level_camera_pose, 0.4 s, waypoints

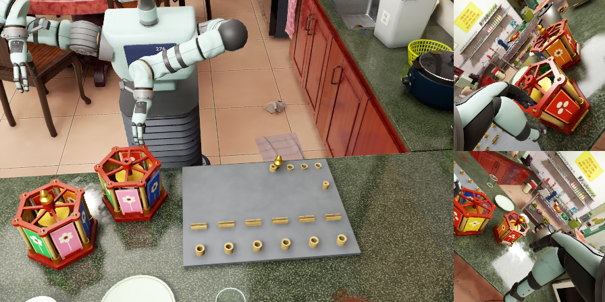R -586 682 1046, 0 100 0, 8 0 -100, 81, tips 13 -10 103, 18 89 104, 3 90 105. L -266 850 982, 0 100 -4, 4 4 100, 44, tips 13 -11 104, 18 -68 106, 4 -68 105. Base. Camera 1036, 0 68 73, 100 0 0
R353670511500600500508500400081t500500500i500500500m500500500 L433712496500600496504504600044t500500500i500500500m500500500 B500500500

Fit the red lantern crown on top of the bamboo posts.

R354670511500600500508500400081 L432709493500600496504504600044t500501500
